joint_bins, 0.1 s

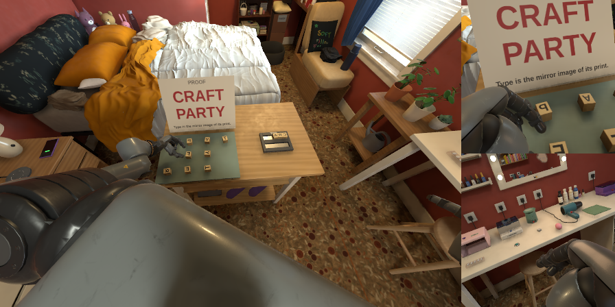R joints 4 137 -17 144 -130 65 10, 420 -409 1080, 76 -4 -65, -10 -99 -6, 96, tips 17 -13 122, 29 106 123, 6 107 125, -18 107 121. L joints -54 60 5 125 24 -21 82, 353 416 855, 25 -47 -85, -80 -59 9, 20, tips 17 -21 123, 26 -72 125, 6 -44 75, -13 -40 67. Torso joints 708. Base. Head 27 58. Camera 112 32 1448, 48 25 -84, 46 -89 0

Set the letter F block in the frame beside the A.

128 128 128 128 128 128 128 255 128 128 128 128 128 128 128 128 128 128 128 128 132 125 124 127 125 126 128 54 128 128 128 128 128 128 128 128 128 128 128 128 128 128 128 128 128 128
